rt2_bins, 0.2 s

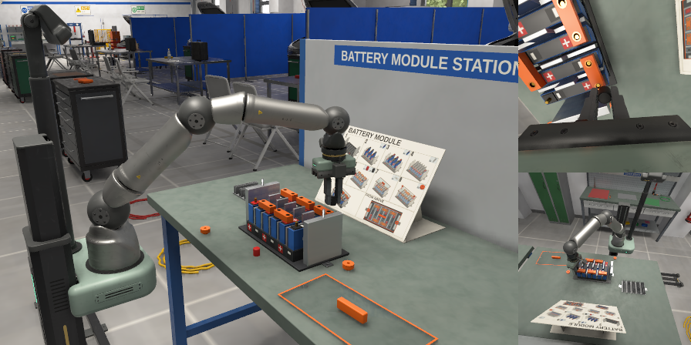R 574 -336 157, 0 0 -100, 96 -27 0, 19. Base. Camera -237 -1271 634, 50 81 -31, 85 -53 -2

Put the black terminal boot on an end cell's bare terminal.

0 93 129 129 128 128 128 255 128 128 128
